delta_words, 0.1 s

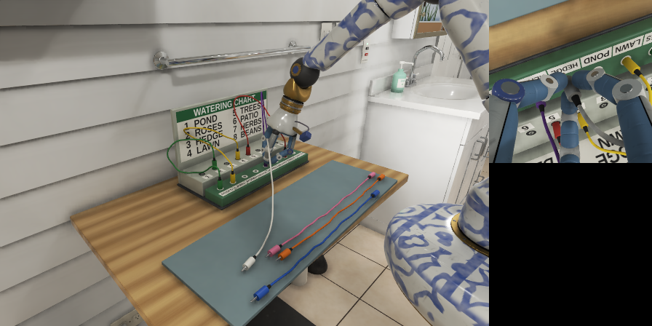R 66 354 801, -34 94 1, -94 -34 -4, 9, tips 0 -12 145, 11 4 145, -13 6 146. Base. Camera 446, -1 42 91, 100 1 0

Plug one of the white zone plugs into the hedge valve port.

R left 11 down 6 away 6 tipnear 1 tipleft 1 close 9t499507497i492496496m509494495
